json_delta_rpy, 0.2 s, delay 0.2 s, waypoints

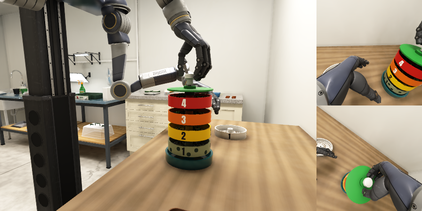R 472 5 267, -22 2 -97, 97 -10 -22, 39, tips 15 20 124, 21 74 126, 4 73 126, -12 74 122, -28 76 110. L 474 171 140, 0 -71 -71, -100 0 0, 96, tips 15 12 123, 21 -106 124, 4 -106 125, -13 -107 122, -28 -104 102. Base. Camera 605 -563 268, -38 91 -16, 92 38 -1

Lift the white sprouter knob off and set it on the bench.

{"right": {"position": {"x": 1.3, "y": -0.8, "z": -0.8}, "rotation": {"roll": 0.1, "pitch": -0.1, "yaw": -53.5}, "thumb": {"thumb_x": -0.2, "thumb_y": -0.8, "thumb_z": 0.0}, "index": {"index_x": 0.0, "index_y": -0.1, "index_z": 0.0}, "middle": {"middle_x": -0.9, "middle_y": -0.2, "middle_z": 0.0}, "ring": {"ring_x": 0.0, "ring_y": -0.3, "ring_z": 0.0}, "little": {"little_x": 0.1, "little_y": 0.4, "little_z": -0.1}}, "left": {"position": {"x": 0.0, "y": 0.1, "z": 0.1}, "rotation": {"roll": 0.2, "pitch": 0.3, "yaw": -0.1}}, "base": {"forward": -0.4, "left": 0.6, "turn_left": 0.0}}
